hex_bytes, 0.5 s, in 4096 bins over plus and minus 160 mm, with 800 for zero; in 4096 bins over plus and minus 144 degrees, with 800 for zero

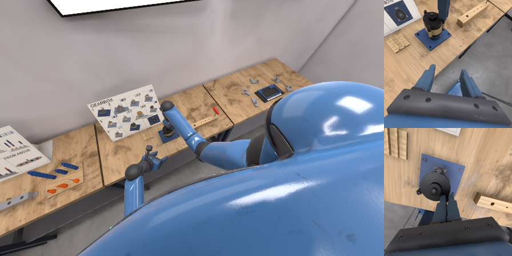R -136 770 456, 0 100 0, 61 0 80, 7. L -187 745 246, 27 76 58, 91 0 -42, 60. Base. Camera 881, 0 86 51, 100 0 0

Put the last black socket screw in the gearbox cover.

800800800800800800C428008008008008008005D5800800800
